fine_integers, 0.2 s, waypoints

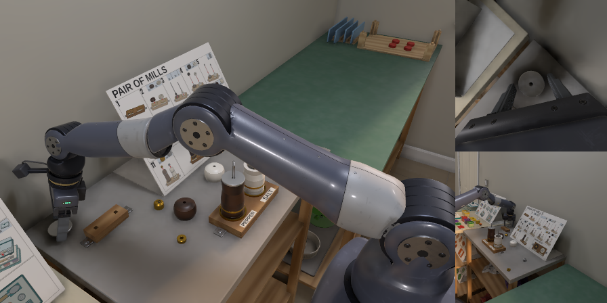R 741 210 20, 14 27 -95, 87 -50 -1, 68. Base. Camera 95 489 648, 45 -68 -58, -83 -55 1
74145,20994,1999,-25533,-14793,-3950,6769,0,0,0

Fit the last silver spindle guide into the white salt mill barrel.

74211,20969,1998,-25541,-14792,-3949,2769,-16,3,1
